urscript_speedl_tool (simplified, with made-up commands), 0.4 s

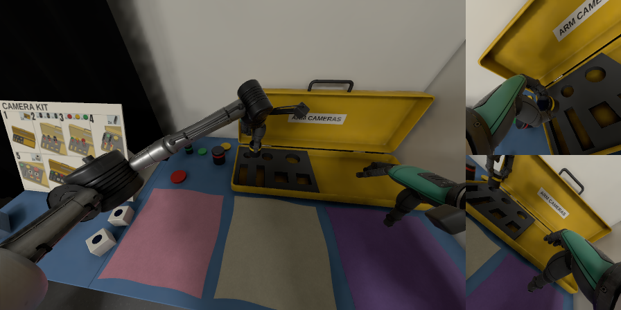R 331 339 204, -2 98 21, -2 -21 98, 96, tips 15 -12 123, 21 106 124, 4 106 125, -13 107 122, -28 104 102. L 67 333 404, -1 100 -1, -13 -1 -99, 33, tips 16 -23 124, 24 -69 125, 6 -71 125, -10 -43 56, -22 -42 51. Base. Head 8 30. Camera 1207, -2 69 73, 100 3 0

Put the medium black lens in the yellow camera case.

right: speedl(in_tool([0.000, 0.000, 0.000, 0.00, 0.00, 0.00]), a=5)
right: rq_move(0)
right: set_thumb([0.000, 0.000, 0.000])
right: set_index([0.000, 0.000, 0.000])
right: set_middle([0.000, 0.000, 0.000])
right: set_ring([0.000, 0.000, 0.000])
right: set_little([0.000, 0.000, 0.000])
left: speedl(in_tool([0.092, -0.056, 0.025, 0.00, 0.00, 0.00]), a=5)
left: rq_move(207)
left: set_thumb([0.000, 0.000, 0.000])
left: set_index([0.000, 0.000, 0.000])
left: set_middle([0.000, 0.000, 0.000])
left: set_ring([0.000, 0.000, 0.000])
left: set_little([0.000, 0.000, 0.000])
set_base([0.000, 0.000, 0.000])
set_head([0.00, 0.00])
